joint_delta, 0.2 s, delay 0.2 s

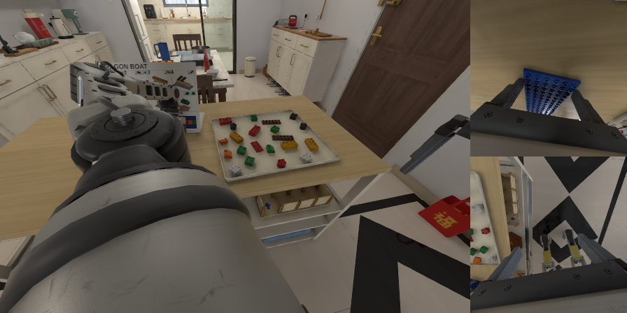R joints 111 9 -88 86 -69 96 -102, 403 27 263, 0 0 -100, 0 -100 0, 110. L joints 89 106 -118 60 108 -95 4, 80 640 19, -30 -41 -86, 80 -60 1, 95. Torso joints 371. Base. Head 62 44. Camera 79 72 447, 34 63 -70, 88 -47 0

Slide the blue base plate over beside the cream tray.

R500501500501500500500500 L505492514537540510630490 B500500500 E499500
